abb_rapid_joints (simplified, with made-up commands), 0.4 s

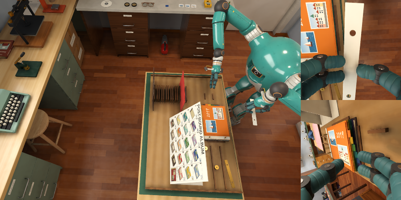R joints 152 65 -133 131 -19 -18 -48, 495 7 905, 42 75 -51, -28 -43 -86, 19, tips 0 -19 145, 12 18 146, -12 18 147. L joints 140 89 -77 101 -63 111 -160, 455 305 1061, 0 0 -100, -89 46 0, 14, tips 0 16 129, 12 -15 131, -12 -15 131. Torso joints 347. Base. Camera 1147 531 2002, -16 -45 -88, -95 32 0
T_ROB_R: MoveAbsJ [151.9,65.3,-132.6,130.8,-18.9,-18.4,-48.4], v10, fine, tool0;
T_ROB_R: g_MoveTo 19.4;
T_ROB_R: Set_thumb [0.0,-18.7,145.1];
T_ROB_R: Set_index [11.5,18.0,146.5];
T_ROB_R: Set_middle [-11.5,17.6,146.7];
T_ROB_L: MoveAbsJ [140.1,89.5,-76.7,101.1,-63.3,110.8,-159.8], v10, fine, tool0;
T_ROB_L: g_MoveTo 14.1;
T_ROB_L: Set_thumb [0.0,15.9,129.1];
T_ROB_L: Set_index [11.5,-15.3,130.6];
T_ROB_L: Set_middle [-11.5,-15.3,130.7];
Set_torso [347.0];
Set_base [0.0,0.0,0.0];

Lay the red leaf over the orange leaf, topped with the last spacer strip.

T_ROB_R: MoveAbsJ [151.6,64.8,-132.3,130.2,-18.8,-18.2,-48.2], v60, fine, tool0;
T_ROB_R: g_MoveTo 19.3;
T_ROB_R: Set_thumb [0.0,-18.4,145.1];
T_ROB_R: Set_index [11.5,17.9,146.5];
T_ROB_R: Set_middle [-11.5,17.1,146.8];
T_ROB_L: MoveAbsJ [139.8,89.5,-76.9,100.6,-63.6,110.7,-160.5], v50, fine, tool0;
T_ROB_L: g_MoveTo 0.0;
T_ROB_L: Set_thumb [0.0,12.2,127.2];
T_ROB_L: Set_index [11.5,-12.5,129.0];
T_ROB_L: Set_middle [-11.5,-12.6,129.6];
Set_base [17.4,15.9,0.0];
